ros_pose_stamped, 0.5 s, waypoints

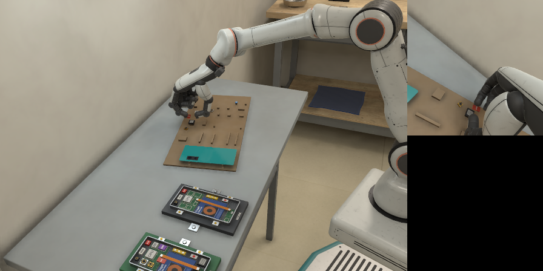R 712 183 32, -5 9 -100, 87 49 0, 9, tips 24 45 154, 25 88 157, 9 62 105, -14 57 94, -30 55 85. Base. Camera -74 927 706, 58 -58 -57, -74 -67 -5
pose: {position: {x: 0.7116, y: 0.1828, z: 0.0315}, orientation: {x: -0.506, y: -0.861, z: -0.024, w: 0.043}}
gripper: {position: 0.0094}
thumb: {thumb_x: 0.0242, thumb_y: 0.0445, thumb_z: 0.1543}
index: {index_x: 0.0247, index_y: 0.0884, index_z: 0.1568}
middle: {middle_x: 0.0090, middle_y: 0.0620, middle_z: 0.1052}
ring: {ring_x: -0.0142, ring_y: 0.0572, ring_z: 0.0940}
little: {little_x: -0.0300, little_y: 0.0554, little_z: 0.0847}
base: {forward: 0.0000, left: 0.0000, turn_left: 0.000}

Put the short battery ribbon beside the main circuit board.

pose: {position: {x: 0.7123, y: 0.1837, z: 0.0270}, orientation: {x: -0.505, y: -0.862, z: -0.024, w: 0.037}}
gripper: {position: 0.0092}
thumb: {thumb_x: 0.0243, thumb_y: 0.0444, thumb_z: 0.1543}
index: {index_x: 0.0238, index_y: 0.0873, index_z: 0.1564}
middle: {middle_x: 0.0089, middle_y: 0.0622, middle_z: 0.1056}
ring: {ring_x: -0.0146, ring_y: 0.0567, ring_z: 0.0935}
little: {little_x: -0.0296, little_y: 0.0555, little_z: 0.0848}
base: {forward: 0.0003, left: -0.0003, turn_left: 0.000}
